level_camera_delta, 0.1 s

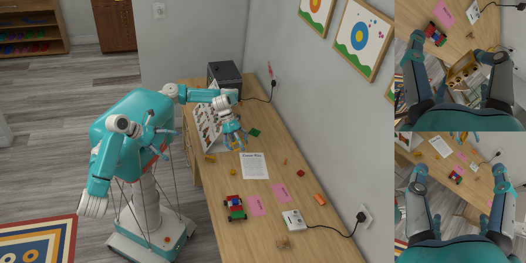R -122 879 915, 71 66 23, 17 16 -97, 126, tips 0 -73 123, 72 0 123, 0 72 123, -72 0 123. L 197 1040 1074, 38 82 -43, 91 -25 32, 56, tips 0 38 123, 76 0 121, 0 -32 122, -76 0 121. Base. Camera 1412, 1 67 75, 100 -1 0

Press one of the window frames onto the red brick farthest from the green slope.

R501500500500500500500r500500500 L501500500500500500485t500464483i500500500m500547467r500500500 B503503466
